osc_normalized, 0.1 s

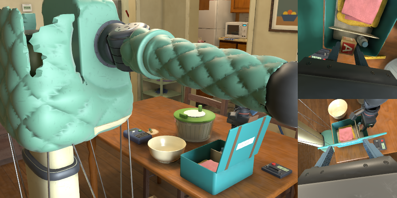R 506 -457 363, 2 67 -74, 100 -3 0, 86. L 616 -293 147, -11 1 -99, 4 100 0, 39. Base. Camera -487 -1027 720, 60 74 -28, 77 -63 -1

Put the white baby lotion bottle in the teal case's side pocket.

[0.000, 0.000, 0.000, 0.000, 0.000, 0.000, -0.56, -0.001, -0.002, -0.042, 0.000, 0.000, 0.000, 0.36, 0.000, 0.000, 0.000]
